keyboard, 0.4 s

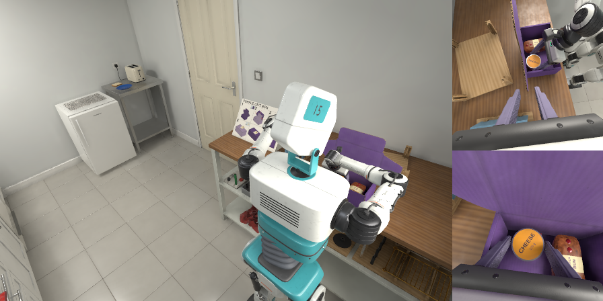R 558 983 1106, 38 85 37, 70 0 -71, 88. L 476 783 1256, 26 93 -27, -71 0 -70, 38. Base. Camera 1034, -5 56 83, 100 9 0

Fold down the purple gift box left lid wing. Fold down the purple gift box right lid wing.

R> a10 r79 s12 q1
